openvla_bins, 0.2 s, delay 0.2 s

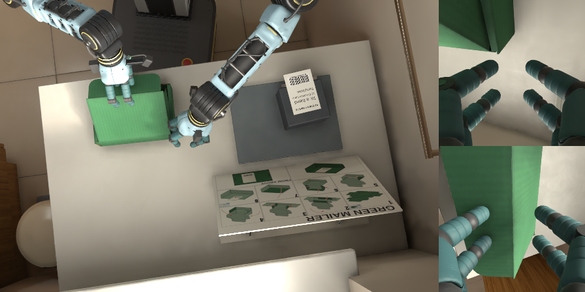R -240 -136 1176, 4 48 88, 9 87 -48, 45, tips 18 -31 131, 19 31 131, -19 32 131, -19 -32 131. L -90 -23 1239, -31 35 88, 95 2 33, 27, tips 19 21 131, 19 -21 131, -19 -21 131, -19 21 131. Base. Camera 2134, 0 -12 -99

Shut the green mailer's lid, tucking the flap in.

128 128 128 128 128 128 107 128 128 128 128 128 128 128 128 128 128 128 128 94 132 137 137 125 129 60 128 128 128 128 128 128 128 128 128 128 128 128 128 128 128
